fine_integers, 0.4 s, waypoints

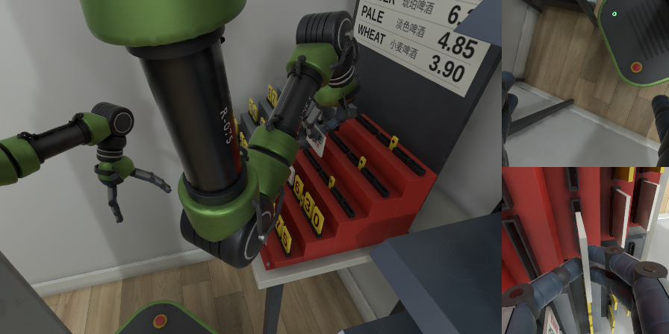R 501 -201 192, 6 23 -97, -76 65 11, 0, tips 0 -9 144, 12 8 146, -12 8 146. L 240 164 -27, 14 -44 -89, -83 43 -35, 126, tips 0 75 145, 12 -74 147, -12 -74 147. Base. Camera -70 -391 549, 65 43 -62, 55 -83 1
50085,-20131,19198,-12325,27133,2774,0,0,-894,14436,1152,769,14614,-1151,795,14597,24043,16414,-2738,14622,-25738,7079,12610,0,7517,14544,1151,-7406,14655,-1151,-7406,14654,0,0,0

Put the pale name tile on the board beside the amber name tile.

49842,-20249,17335,-12319,27155,2757,0,0,367,13857,1151,-374,14131,-1151,-178,14149,24057,16419,-2748,14623,-25739,7069,12610,0,7519,14542,1151,-7410,14652,-1152,-7410,14652,5,2,-2
